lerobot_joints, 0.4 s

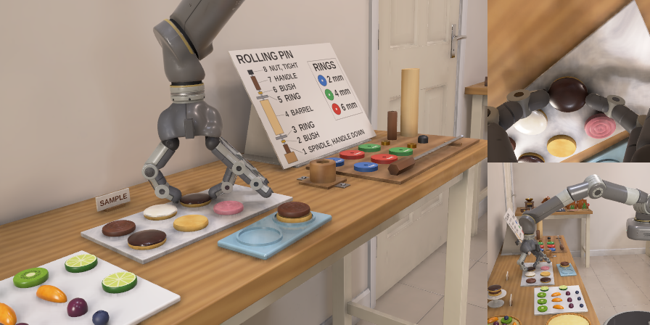R joints -42 68 -33 62 17 70 105, 695 306 18, 0 0 -100, -44 -90 0, 47, tips 0 -38 159, 30 125 157, 0 33 160, -30 124 158. Torso joints 748. Camera -96 658 292, 84 -48 -24, -51 -86 -6
{"j1.pos": -42.4, "j2.pos": 68.1, "j3.pos": -33.4, "j4.pos": 62.3, "j5.pos": 17.4, "j6.pos": 69.9, "j7.pos": 104.5, "grip.pos": 31, "thumb_x.pos": 0.0, "thumb_y.pos": -38.0, "thumb_z.pos": 159.4, "index_x.pos": 30.3, "index_y.pos": 124.6, "index_z.pos": 157.1, "middle_x.pos": 0.0, "middle_y.pos": 32.8, "middle_z.pos": 159.9, "ring_x.pos": -30.3, "ring_y.pos": 124.2, "ring_z.pos": 157.5, "t1.pos": 748.3}

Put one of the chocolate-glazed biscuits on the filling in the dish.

{"j1.pos": -42.3, "j2.pos": 68.2, "j3.pos": -33.4, "j4.pos": 62.2, "j5.pos": 17.4, "j6.pos": 69.9, "j7.pos": 104.5, "grip.pos": 22, "thumb_x.pos": 0.0, "thumb_y.pos": -38.0, "thumb_z.pos": 163.4, "index_x.pos": 30.3, "index_y.pos": 118.1, "index_z.pos": 162.6, "middle_x.pos": 0.0, "middle_y.pos": 29.4, "middle_z.pos": 158.9, "ring_x.pos": -30.3, "ring_y.pos": 118.2, "ring_z.pos": 162.6, "t1.pos": 748.2}
